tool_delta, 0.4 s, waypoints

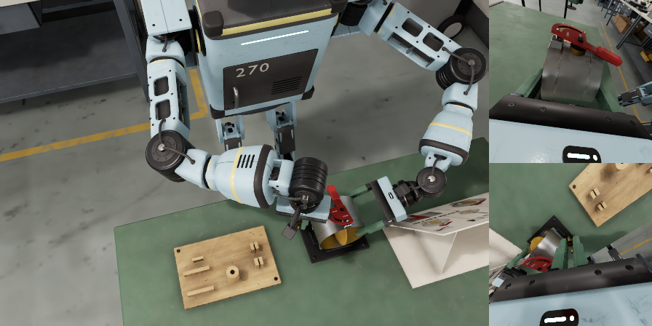R 110 906 409, 0 100 2, -98 0 21, 11. L 263 990 468, -89 39 -23, -25 -1 97, 90. Base. Camera 1097, -2 84 54, 100 2 0

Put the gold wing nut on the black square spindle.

R465429493500500449489 L500500500500500500490
